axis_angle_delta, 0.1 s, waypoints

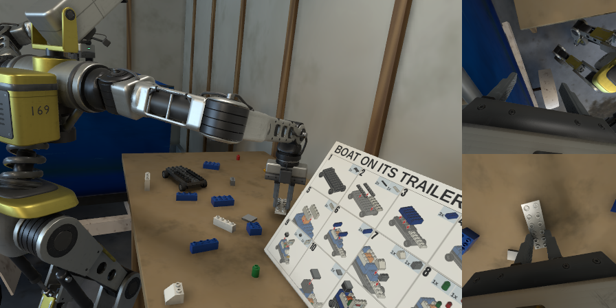R 301 -582 40, 0 0 -100, 26 -97 0, 25. L 310 222 312, 0 0 -100, -91 -42 0, 86. Base. Camera -548 -809 419, 87 41 -27, 45 -89 9

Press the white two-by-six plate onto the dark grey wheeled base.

right position: 0.5 2.7 1.0; rotation: 0.02 0.01 1.00 3.3; gripper: 0.0
left position: 0.0 0.0 0.0; rotation: -0.66 -0.55 -0.51 0.8
base: 0.0 0.0 0.0
